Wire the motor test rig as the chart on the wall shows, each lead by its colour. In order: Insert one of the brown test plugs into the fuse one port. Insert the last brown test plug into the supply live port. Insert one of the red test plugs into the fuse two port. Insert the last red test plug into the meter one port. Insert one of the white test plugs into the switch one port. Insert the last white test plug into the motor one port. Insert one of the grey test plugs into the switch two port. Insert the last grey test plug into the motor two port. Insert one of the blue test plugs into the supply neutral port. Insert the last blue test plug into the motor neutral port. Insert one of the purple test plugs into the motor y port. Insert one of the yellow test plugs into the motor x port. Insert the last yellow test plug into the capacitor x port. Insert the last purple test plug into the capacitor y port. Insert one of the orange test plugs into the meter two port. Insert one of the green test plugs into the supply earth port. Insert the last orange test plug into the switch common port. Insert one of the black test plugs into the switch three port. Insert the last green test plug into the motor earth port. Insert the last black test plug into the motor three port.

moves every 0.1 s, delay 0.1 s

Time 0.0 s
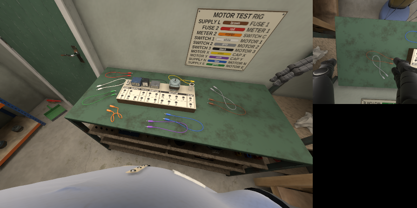C552 R656578336500600500402500520152t500408677i515590678m485590678e667468228

R499498499
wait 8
R498499499500499500500t500501500i500499500m500499500
R498499499500492500500t500509500i500491500m500491500
R498498499500485500500t500512500i500488500m500488500
R499498499500483500500t500511500i500489500m500489500
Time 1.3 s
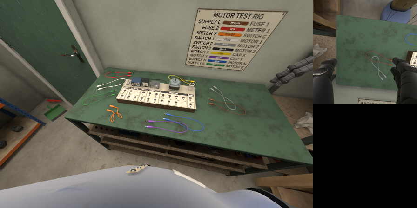C552 R656578336500600500400500508143t500416677i515582679m485582679e667467229

R499498499500484500500t500509499i500490499m500490499
R498499499500490500500t500507500i500489500m500489500
Rt500506500i500489500m500489500
Rt500506500i500489500m500489500
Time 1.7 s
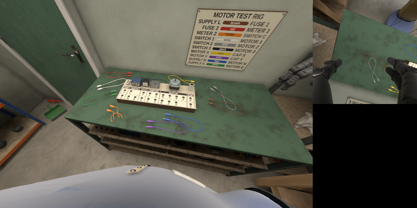C552 R656578336500600500400500492120t500426677i515569678m485569678e666466229

R499498499t500507500i500489500m500489500
Rt500507500i500489500m500489500
Rt500508500i500489500m500489500
R498497499t500508500i500489500m500489500
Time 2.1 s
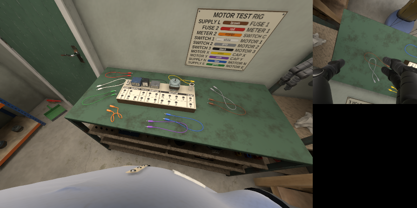C552 R656578336500600500400500492099t500434677i515556678m485556678e666466229

R497497499t500509500i500488497m500488497
R497497499t500509500i500488492m500488492
Rt500509499i500488486m500488486
Rt500509500i500488485m500488485
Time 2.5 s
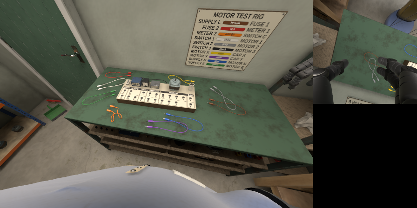C552 R656577336500600500400500492073t500445677i515540671m485540671e666466229

Rt500511494i500489489m500489489
Rt500512489i500490495m500490495
R499498499t500512485i500491498m500491498
R499494499t500512487i500495500m500495500e503499500
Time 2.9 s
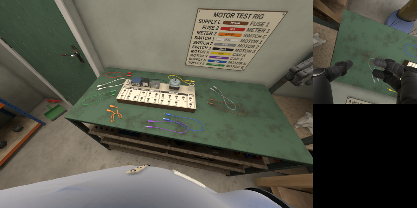C552 R656577336500600500400500492045t500460667i515528660m485528660e666466229

R498487499t500510492i500495500m500495500e503492500
R498481499t500508496i500495500m500495500e502485500
R498476499t500506499e501481500
R498473499t500505500e500480499
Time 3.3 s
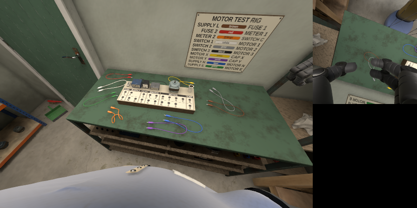C552 R656576336500600500400500492029t500471658i515522660m485522660e665466228

R499476499t500507500e501482500
R499479499t500502500e502483500
R499480499t500503499i500497499m500497499e502483501
R499479499t500504498i500495498m500495498e502482501
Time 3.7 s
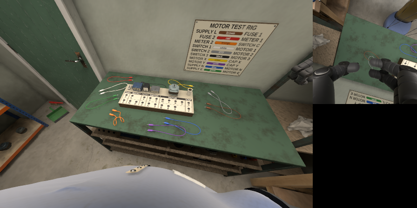C552 R656575336500600500400500492023t500475658i515520660m485520660e665465228

R498478499t500501500i500499500m500499500e502482501
R498478499t500502500i500499500m500499500e502482500
R498479499t500500501i500503501m500503501e502483500
R499480500e502484501
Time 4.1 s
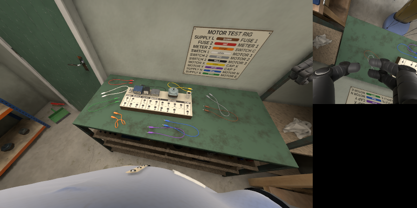C552 R656575336500600500400500492018t500478658i515518659m485518659e665465228

R499480500e502484501
R498481499e503484500
R498481499e503483500
R498485499e504485501
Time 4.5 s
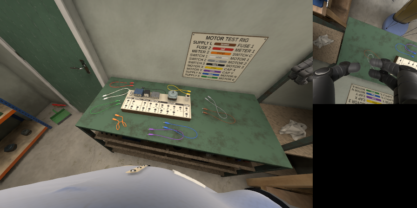C552 R656576336500600500400500492020t500478658i515520660m485520660e665465228

R498491499e504493501
Re503500500
hold
hold
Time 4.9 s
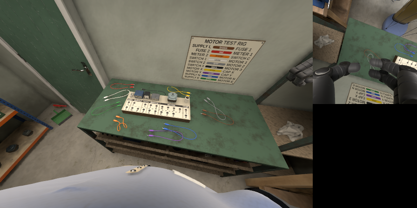C552 R656577336500600500400500492020t500478658i515520660m485520660e666466228

hold
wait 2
R500499498
R501499498501500500500
R502499497
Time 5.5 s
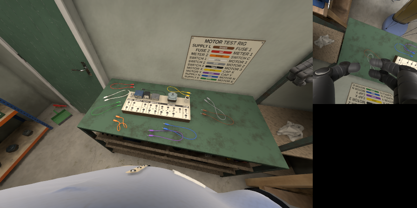C552 R656577336500600500400500492020t500478658i515520660m485520660e666467228

R502499496
R503499496
R504500495501501500500
R505501494e505505492
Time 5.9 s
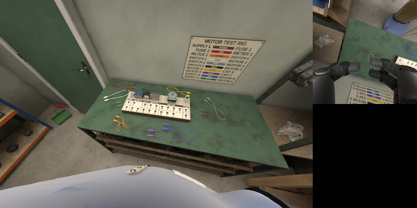C552 R658578335500600501400500493020t500478658i515520660m485520660e667468225

R507502493501501500500e504505492
R507502494502501501500e505507491
R507503493e507509490
R508503492501501501500e507510490
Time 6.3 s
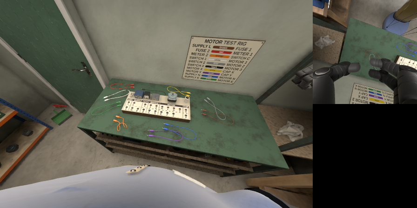C552 R662580332498600504400499494020t500478658i515520660m485520660e669470221

R509504491501502501500e507511488
R509505491502502500500e508512487
R509505491502501500500e509513487
R510506490502501501500e508513487
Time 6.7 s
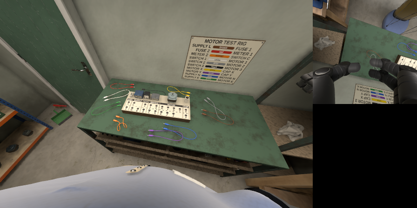C552 R666582329497600506400497496020t500478658i515520660m485520660e672475215

R510508490502501502500
R509509490502501501500
R509510490502502501500
R508511490502502502500e508516487
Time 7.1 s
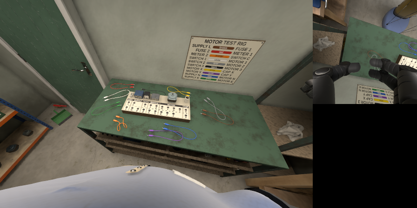C552 R671587325495599509400495498020t500478658i515520660m485520660e676482208

R508512490502501502500e508517487
R507513491502501501500
R506514491502501501500
R506516491502500502500
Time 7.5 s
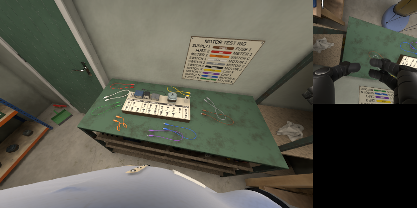C552 R675593321492599512400492500020t500478658i515520660m485520660e679489201

R505517492502500503500
R503519493502500502500
R502519494503500502500e510529488
R500520495503500502500e510530488
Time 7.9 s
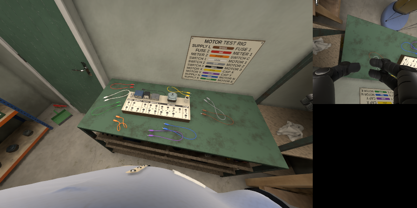C552 R678602318488598516401488499020t500478658i515520660m485520660e682500196

R499521496502500503500e510530491
R497522497502499503500e509529494
R495523498502499503500e508529494
R493524499502498503500e508530496
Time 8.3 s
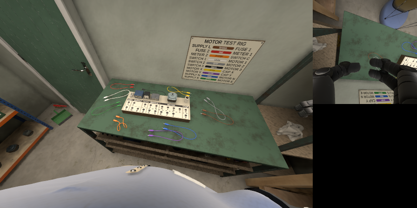C552 R677613317483597519401483498020t500478658i515520660m485520660e686512192

R492524501502498502500e508530497
R490524502502498502500e508531498
R488525503502497503500e507530502
R486524504502496504500e507530502
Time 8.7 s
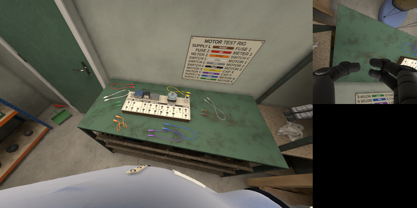C552 R674624318478595521402479494020t500478658i515520660m485520660e690526192

R484524505502496503500e506530505
R483524507502496503500e506530506
R481524507502496503500e505529507
R479522509502496503500e504525510
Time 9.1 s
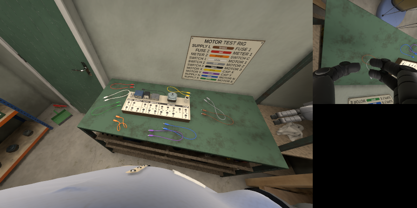C552 R667636321471593523404474487020t500478658i515520660m485520660e692539194

R478522510501495503500e505525513
R477521511501495502500e504526516
R475520512502494502500e503525517
R473520513502494502500
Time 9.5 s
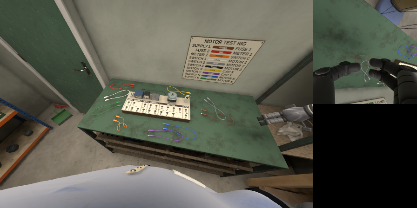C552 R657646326466591522407470479020t500478658i515520660m485520660e694551201

R474518514502494502500
R472517513502493502500e502521520
R471516514502493502500e502518521
R471515515502493501500e501517522
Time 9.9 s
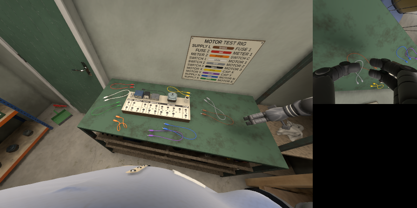C552 R645656333460590520411468469020t500478658i515520660m485520660e695561210

R468514517502492501500e501517527
R468513516502492500500e500516528
R469511515502492500500e500511528
R470510514501492500500e499510528
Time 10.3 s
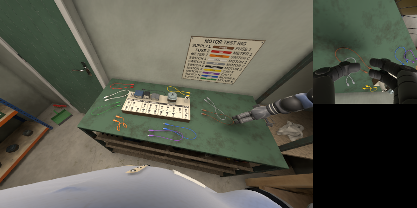C552 R632662339457589518415468458020t500478658i515520660m485520660e695567221

R469508515502491499500e498510531
R470508514502492499500e498506528
R472507512502492499500e497506529
R474505512502492498500e497503527
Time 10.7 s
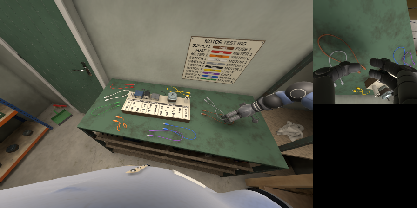C552 R620666346456589514421470447020t500478658i515520660m485520660e694570235

R476505511502492498500e496502529
R476504511501492498500e496500528
R477503510501492498500e495499529
R479503510502492497500e495496528
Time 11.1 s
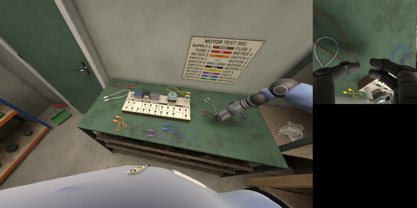C552 R610669351457590510428473436020t500478658i515520660m485520660e692570248

R480503509502492497500e495495526
R481501508502492497500e495494524
R483501508501493496500e494492526
R484500508501493496500e494493524
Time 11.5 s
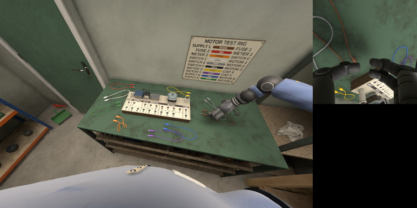C552 R601671355460592508435478427020t500478658i515520660m485520660e690567260

R486500507502493496500e494492522
R488500506502493496500e494489521
R489499506501493496500e493489522
R491499505501494496500e493489521
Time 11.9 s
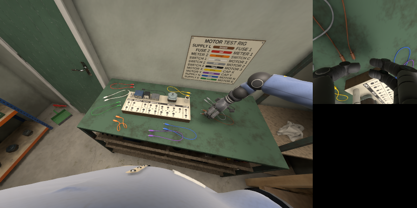C552 R596672359465594506442483420020t500478658i515520660m485520660e687563270

R492499505501494496500e493489520
R493498505501494495500e493489518
R494498505501494495500e493488517
R495498505501495496500e493488516
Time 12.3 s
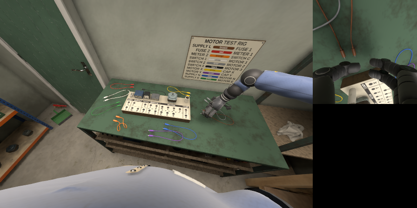C552 R594672361471596504449488415020t500478658i515520660m485520660e684557279

R496497504501495496500
R497496504502495496500
R498500503501496496500e494486513
R498497504501496496500
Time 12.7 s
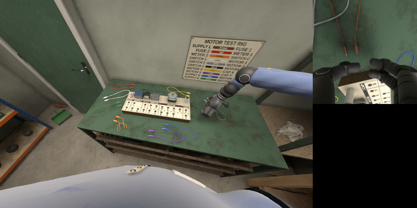C552 R593672363476597504455493411020t500478658i515520660m485520660e681552285

R499496503501496496500e492487512
R500497502501497496500e495489509
R500496502501497497500
R500497502500497497500e496491508
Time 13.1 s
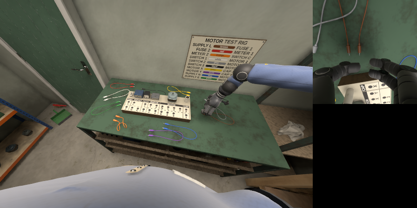C552 R593671365482598504460496408020t500478658i515520660m485520660e679547289

R500499501500497497500
R500496503501498497500e495490507
R500498502501498497500e496491506
R500497502501498498500
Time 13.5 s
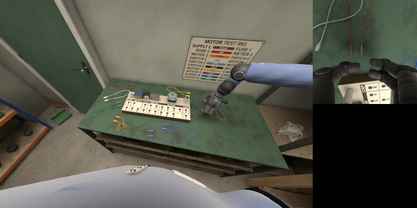C552 R594670366486599504464498407020t500478658i515520660m485520660e676542293

R500497500500499498500
R500497500500499498500e498496503
R500498500e498496502
R500498500500499499500
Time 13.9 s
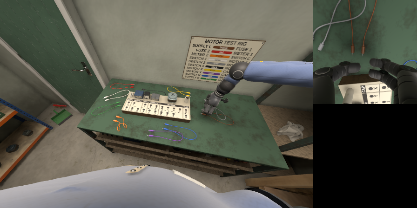C552 R594669367488599504466500406020t500478658i515520660m485520660e675540294

hold
hold
hold
R505507498
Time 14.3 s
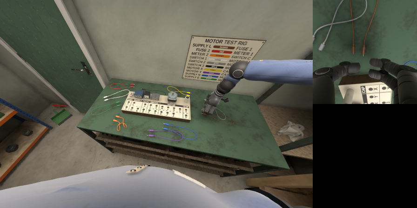C552 R595669367489599504466500406020t500478658i515520660m485520660e675539294

R513516496500501500500
R522525494500502500500
R527531493501503500500e510516485
R519530494
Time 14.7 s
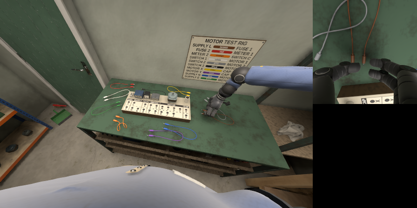C552 R604681365488599504464500407020t500478658i515520660m485520660e678546290

R510526497500501500500
R503519498
R500511499
R499504499
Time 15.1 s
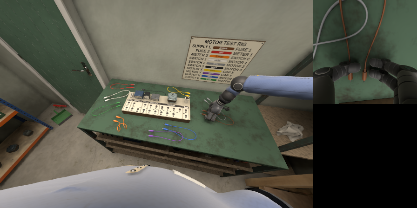C552 R607691364488599504463499407020t500478658i515520659m485520660e678551290

hold
Ri500501502
hold
Rt500500501i500501503
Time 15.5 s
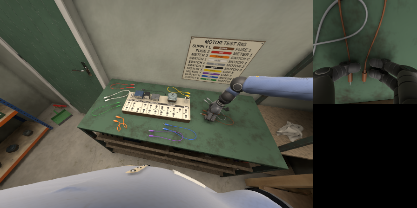C552 R607691364489599504463499407020t500478658i515520658m485520660e679551290

R497499500
R494498501
R491499502i500501503
R489500503
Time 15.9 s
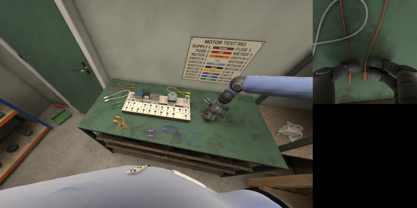C552 R605691365489599504463500407020t500478659i515519659m485520660e678551291

R491501502i500502503
Ri500503503
R498502499i500504503
hold
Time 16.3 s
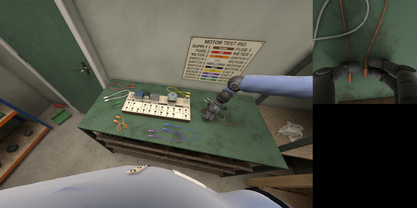C552 R604691366489599504463500407019t500478659i515519659m485520660e677552293

Ri500505504
hold
Rt500505500i500498503m500496501
Ri500496502
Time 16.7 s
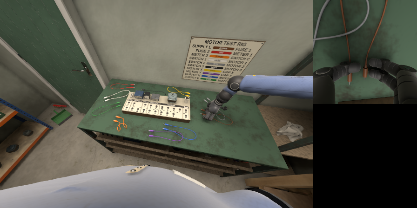C552 R604691366489599504463500407018t500479659i515519659m485520660e677552293

Rt500505500i500496501m500495500
Rt500504500i500496501m500494500
Rt500503500i500496501m500494500
Rt500503500m500495500
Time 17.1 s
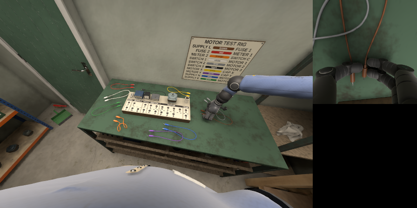C552 R604691366489599504463500407007t500484659i515513659m485514661e677552293

Rt500498500i500497501m500501499
Ri500496501
hold
Ri500497501
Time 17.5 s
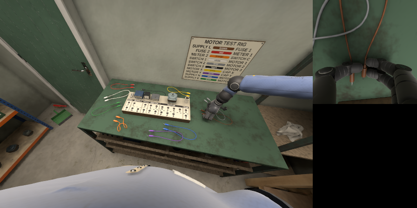C552 R603691366489599504463500407007t500483658i515510659m485515660e677552293

Ri500497501
Ri500497501
Ri500497501
Ri500497501
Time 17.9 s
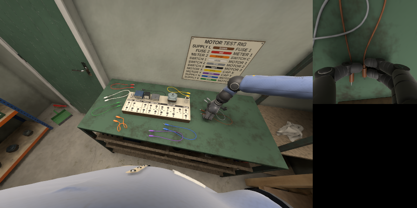C552 R603691366489599504463500407006t500483658i515508659m485515660e677552293

Ri500497501
Ri500497501
Rt500501500i500501501
Rt500504499i500499500m500498499
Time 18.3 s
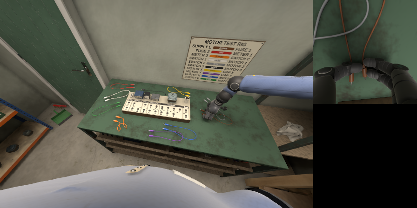C552 R603691366489599504463500407006t500482658i515506659m485515660e677552293

R499500499
R499497498i500499500
R499493498m500497499
R498488498t500503499
